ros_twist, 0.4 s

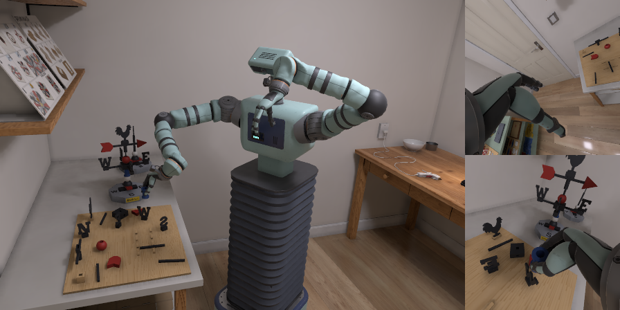R 505 -303 139, 48 -22 -85, -42 -91 0, 15, tips 12 22 104, 17 48 106, 3 51 105. L 420 202 502, 0 0 -100, -100 0 0, 81, tips 13 10 103, 18 -89 104, 3 -90 105. Base. Camera 1355 801 807, -74 -57 -34, -62 78 4

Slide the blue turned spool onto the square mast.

right_twist: {linear: {x: 0.000, y: 0.000, z: 0.000}, angular: {x: 0.00, y: 0.00, z: 0.00}}
right_gripper: {position: 0.000}
right_thumb: {thumb_x: 0.000, thumb_y: 0.000, thumb_z: 0.000}
right_index: {index_x: 0.000, index_y: 0.000, index_z: 0.000}
right_middle: {middle_x: 0.000, middle_y: 0.000, middle_z: 0.000}
left_twist: {linear: {x: 0.001, y: 0.000, z: 0.000}, angular: {x: 0.00, y: 0.00, z: 0.00}}
left_gripper: {position: 0.081}
left_thumb: {thumb_x: 0.000, thumb_y: 0.000, thumb_z: 0.000}
left_index: {index_x: 0.000, index_y: 0.000, index_z: 0.000}
left_middle: {middle_x: 0.000, middle_y: 0.000, middle_z: 0.000}
cmd_vel: {linear: {x: -0.248, y: -0.152}, angular: {z: 0.004}}
